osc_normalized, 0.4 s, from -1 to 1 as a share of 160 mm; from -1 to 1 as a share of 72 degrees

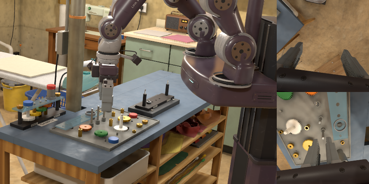R 406 -340 132, -1 1 -100, 79 -62 -1, 19. L 445 193 275, 0 0 -100, 0 100 0, 94. Base. Camera 551 1513 712, -15 -95 -29, -99 13 8

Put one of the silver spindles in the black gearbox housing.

[-0.007, -0.007, -0.124, 0.000, 0.000, 0.000, 0.60, -0.001, 0.002, 0.000, 0.000, 0.000, 0.000, -1.00, 0.000, 0.000, 0.000]
